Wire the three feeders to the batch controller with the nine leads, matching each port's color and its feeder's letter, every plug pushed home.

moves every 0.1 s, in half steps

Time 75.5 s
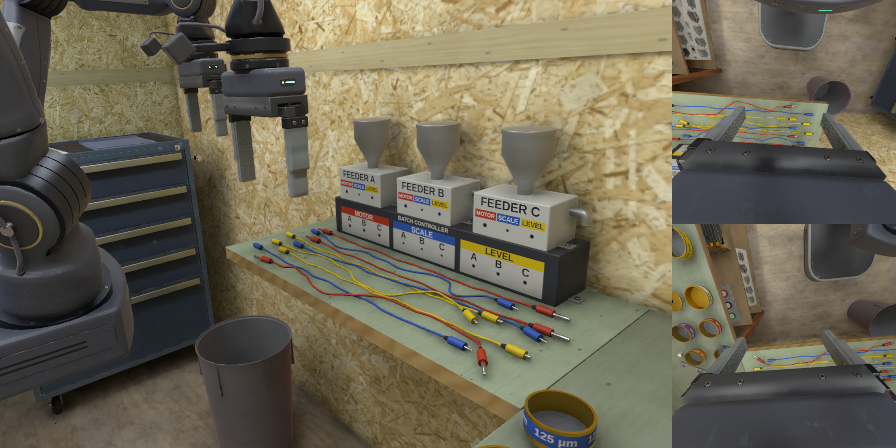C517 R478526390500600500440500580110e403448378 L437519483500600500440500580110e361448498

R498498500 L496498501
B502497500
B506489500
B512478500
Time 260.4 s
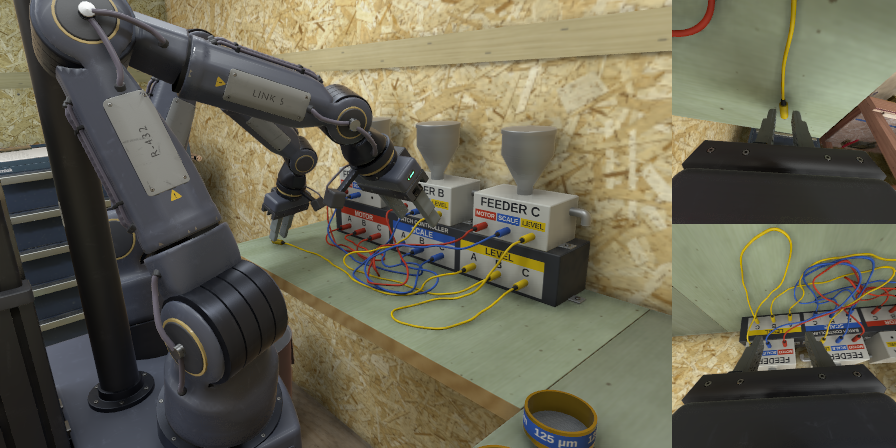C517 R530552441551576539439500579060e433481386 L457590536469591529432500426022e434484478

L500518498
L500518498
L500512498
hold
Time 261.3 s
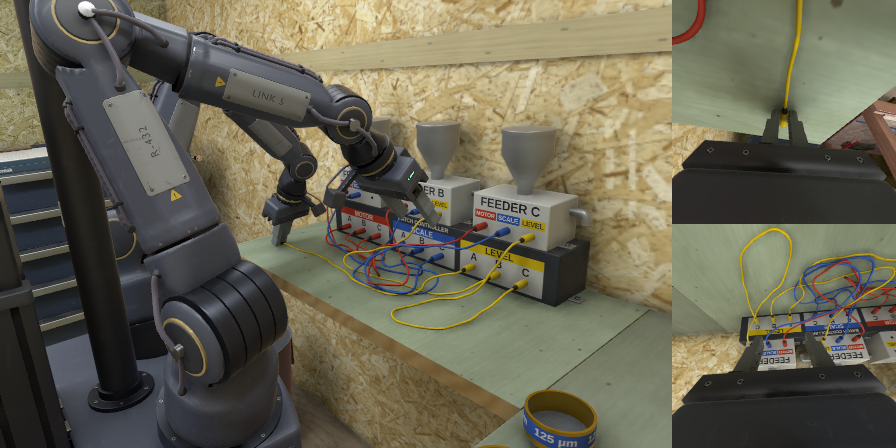C517 R530553441551576539439500579060e433481386 L457593536469591528432500426012e436486479

hold
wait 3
L500482500
L502464498500502500500
L505448495502512500500
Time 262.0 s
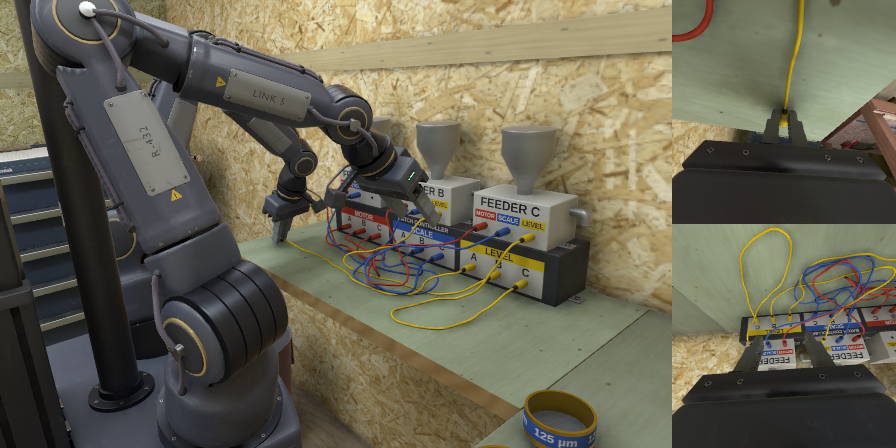C517 R530553441551576539439500579060e433481386 L458590536469591528432500427012e434485478

L513446491502524500500
L518444490500534500500
L520446490500538500500
L520446490500540500500
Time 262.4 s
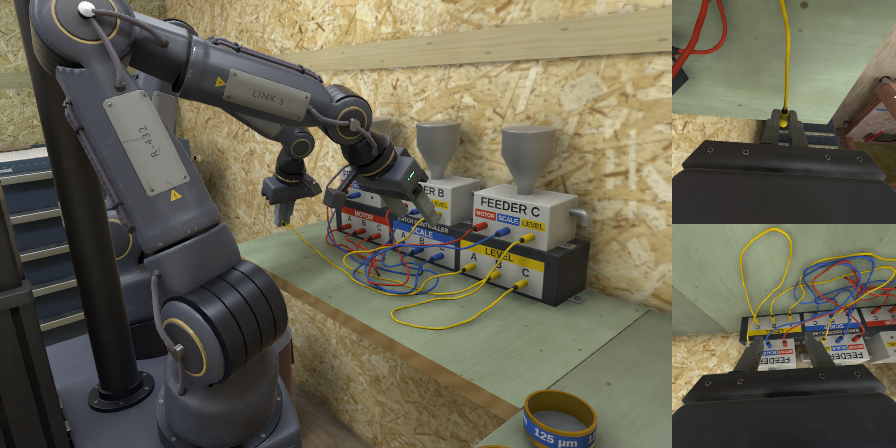C517 R530553441551576539439500579060e433481386 L461579535476591535418501443012e424480476

L522446487500542500500
L524448485500542500500
L526450485500542500500
L527452482500540500500
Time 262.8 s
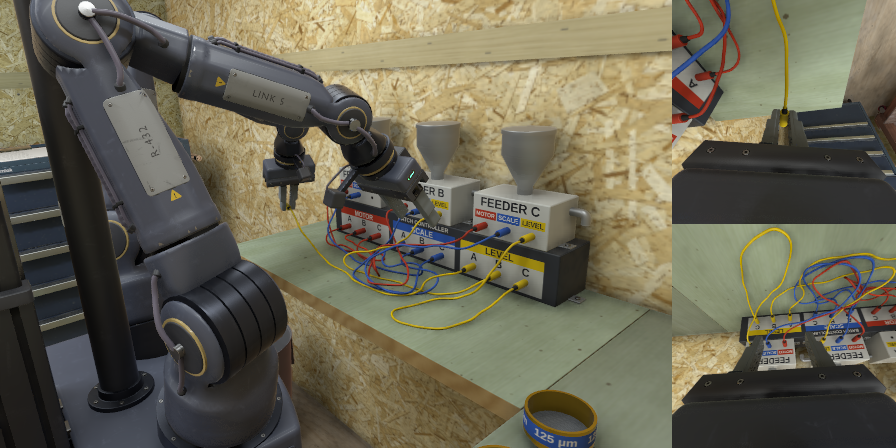C517 R530553441551576539439500579060e433481386 L466569532488591540405501469012e414478475

L533452479502542500500
L538460474502542500500
L541468471500542500500
L547478468500542500500
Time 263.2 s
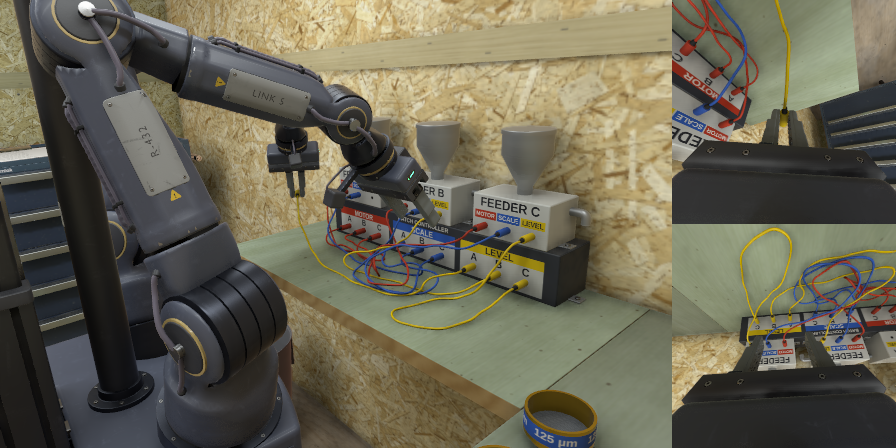C517 R530552441551576539439500579060e433481386 L474561527500591542400500499012e407477475

L549484468500540500500
L550490466500540500500
L550494466500542500500
L550498464500542498500
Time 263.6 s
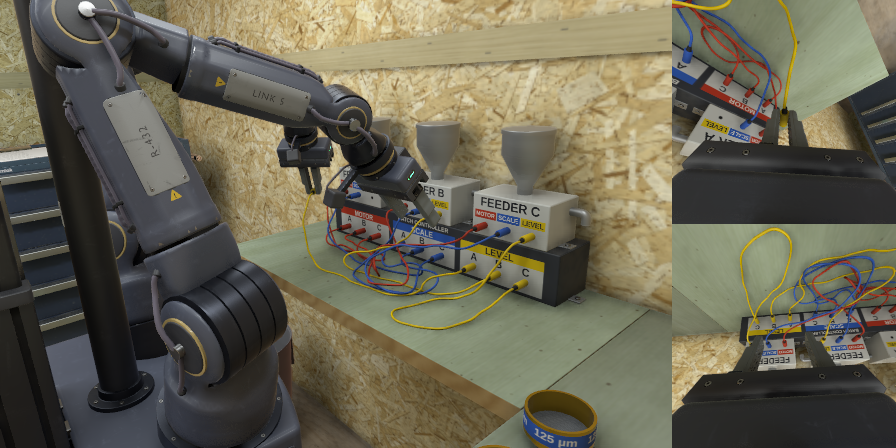C517 R530552441551576539439500579060e433481386 L484558521512591540404500528012e407477475

L550502466500540498500
L552506475500540500500
L556510485500542500500
L553514502500542500500
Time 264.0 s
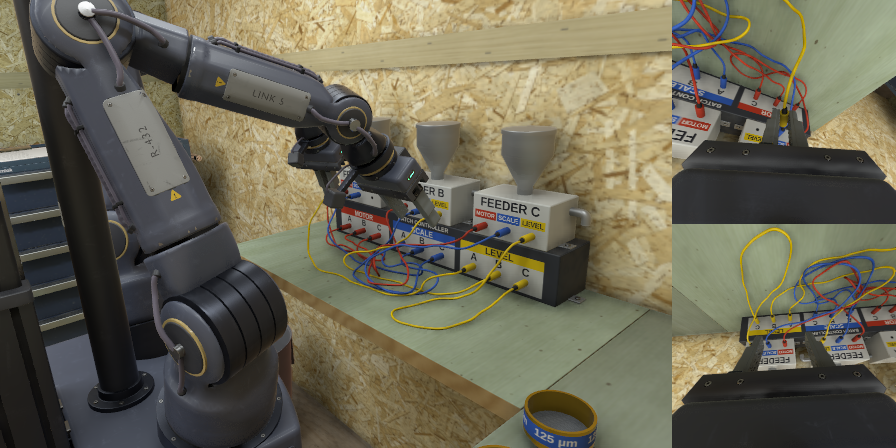C517 R530552441551576539439500579060e433481386 L495560516523591535416500555012e411478475

L551516512500542498500
L547518523500540498500
L544518526500534498500
L540518527502524500500
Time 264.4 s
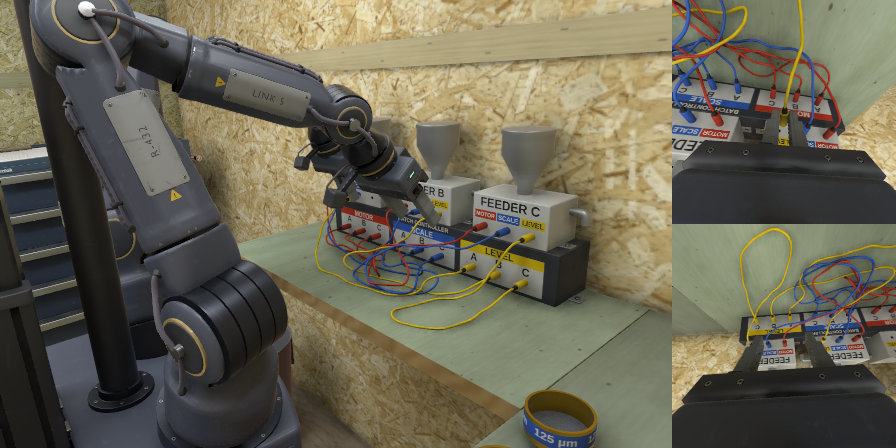C517 R530552441551576539439500579060e433481386 L505564520532591527434501575012e418480480

L531514522502512500500
L517506513
L505502503500502500500
L500498498
